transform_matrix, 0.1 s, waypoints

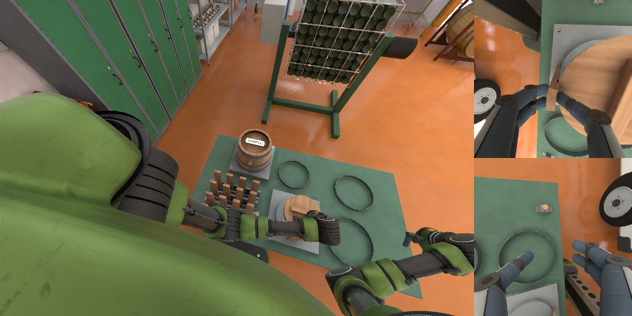R 427 -576 264, -23 -26 -94, -93 -24 30, 59, tips 0 -39 145, 12 37 146, -12 37 146. L 313 -198 192, -22 -7 -97, 95 23 -23, 8, tips 0 12 144, 12 -13 146, -12 -14 146. Base. Camera 91 30 1004, 44 25 -86, 50 -87 0
right matrix: 0.298 -0.926 -0.233 0.427 -0.936 -0.235 -0.262 -0.576 0.188 0.296 -0.936 0.264; gripper: 0.059; thumb: 0.000 -0.039 0.145; index: 0.012 0.037 0.146; middle: -0.012 0.037 0.146
left matrix: -0.239 0.947 -0.216 0.313 0.971 0.230 -0.068 -0.198 -0.015 -0.226 -0.974 0.192; gripper: 0.008; thumb: 0.000 0.012 0.144; index: 0.012 -0.013 0.146; middle: -0.012 -0.014 0.146
base: 0.000 0.000 0.000

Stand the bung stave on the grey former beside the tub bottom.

right matrix: 0.299 -0.924 -0.236 0.427 -0.936 -0.237 -0.260 -0.575 0.184 0.299 -0.936 0.264; index: 0.012 0.038 0.146; middle: -0.012 0.038 0.146
left matrix: -0.240 0.946 -0.220 0.314 0.971 0.231 -0.066 -0.198 -0.011 -0.229 -0.973 0.190; gripper: 0.000; thumb: 0.000 0.002 0.140; index: 0.012 -0.005 0.142; middle: -0.012 -0.004 0.142
base: 0.000 0.001 0.000
